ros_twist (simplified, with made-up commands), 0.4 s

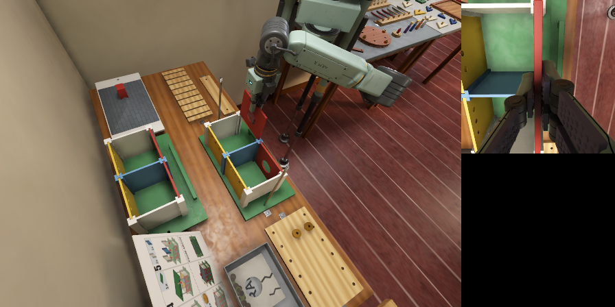R 572 -171 240, -3 -4 -100, -66 75 0, 5. Base. Camera 1119 -164 771, -54 -7 -84, -23 97 7

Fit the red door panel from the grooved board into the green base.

twist: {linear: {x: -0.006, y: -0.007, z: -0.021}, angular: {x: 0.06, y: -0.07, z: 0.00}}
gripper: {position: 0.000}
cmd_vel: {linear: {x: 0.000, y: 0.000}, angular: {z: 0.000}}
